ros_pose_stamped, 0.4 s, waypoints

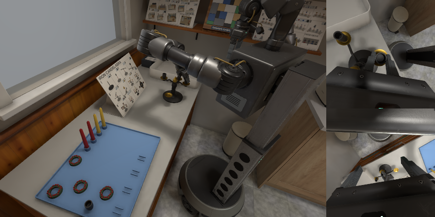R 210 15 462, 0 0 -100, -26 97 0, 110. L 465 40 180, -6 -50 -87, -99 13 0, 28. Base. Camera -224 837 766, 58 -50 -64, -61 -79 8
right_pose: {position: {x: 0.2101, y: 0.0147, z: 0.4625}, orientation: {x: -0.131, y: 0.991, z: 0.000, w: 0.001}}
right_gripper: {position: 0.1100}
left_pose: {position: {x: 0.4648, y: 0.0401, z: 0.1803}, orientation: {x: 0.639, y: -0.725, z: 0.171, w: 0.194}}
left_gripper: {position: 0.0279}
base: {forward: 0.0000, left: 0.0000, turn_left: 0.000}

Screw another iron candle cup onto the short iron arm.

right_pose: {position: {x: 0.2100, y: 0.0148, z: 0.4624}, orientation: {x: -0.131, y: 0.991, z: 0.000, w: 0.001}}
left_pose: {position: {x: 0.4643, y: 0.0395, z: 0.1726}, orientation: {x: 0.639, y: -0.725, z: 0.172, w: 0.194}}
left_gripper: {position: 0.0186}
